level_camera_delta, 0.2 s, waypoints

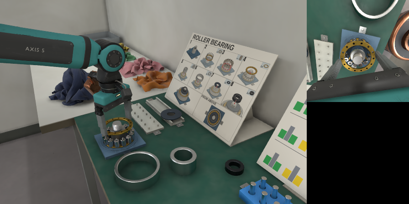R -144 413 676, -1 100 0, -62 0 -79, 99. Camera 486, -3 45 89, 100 6 0

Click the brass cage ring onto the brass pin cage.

R500514501500499499491
